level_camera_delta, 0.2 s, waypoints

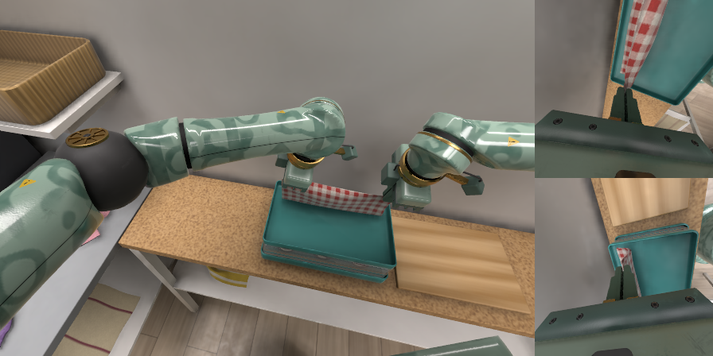R 265 442 321, 5 96 26, -19 27 -94, 2. L 51 441 367, -13 95 30, -19 27 -94, 2. Base. Head -8 50. Camera 622, 0 77 64, 100 0 0

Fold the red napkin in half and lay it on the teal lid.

R494524473495500501502 L494525473495500501501 B500500500
